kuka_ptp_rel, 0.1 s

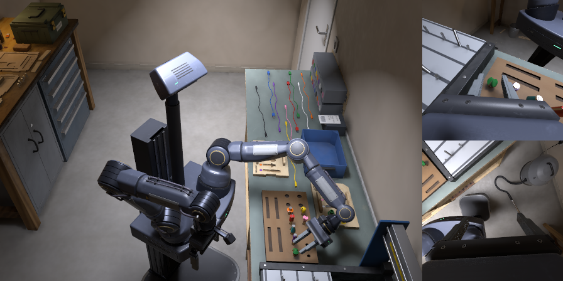R joints -27 -11 -21 97 -24 96 5, 312 -318 357, 0 0 -100, 0 -100 0, 110. L joints 15 72 35 55 -6 89 -113, 524 45 86, -51 -63 -58, -78 63 0, 40. Torso joints 537. Base. Camera 686 -892 1426, -39 64 -66, 85 52 0

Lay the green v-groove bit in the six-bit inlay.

; hold
